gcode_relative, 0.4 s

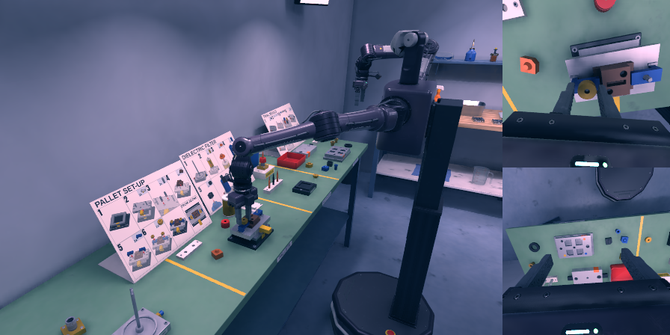R 333 -387 380, 0 0 -100, 0 100 0, 110. L 475 627 106, 0 0 -100, -25 -97 0, 36. Base. Camera -106 1502 766, 49 -78 -39, -85 -52 -2

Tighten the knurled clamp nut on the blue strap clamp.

T2 G91 G1 X0.2 Y0.4 Z0.0 A0.0 B0.1 C49.5 S36.5
